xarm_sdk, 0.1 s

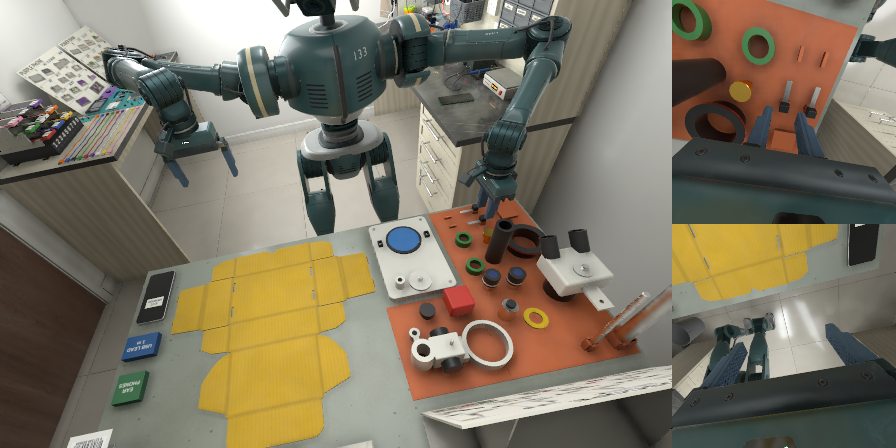R 320 -358 246, 0 0 -100, 0 -100 0, 110. L 436 298 55, 0 1 -100, -100 1 0, 32. Base. Camera 960 -92 667, -69 1 -73, 15 98 -14
right.set_servo_cartesian([319.7, -358.0, 245.8, -180.0, 0.0, 0.0])
right.set_gripper_position(850)
left.set_servo_cartesian([435.8, 297.7, 55.1, 179.8, 0.3, -90.7])
left.set_gripper_position(248)
base.move(0.0, 0.0, 0.0)

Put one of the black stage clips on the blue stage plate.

right.set_servo_cartesian([319.9, -358.1, 245.9, -180.0, 0.0, 0.0])
left.set_servo_cartesian([436.1, 297.1, 50.6, 179.8, 0.4, -90.8])
base.move(0.0, -0.1, 0.0)
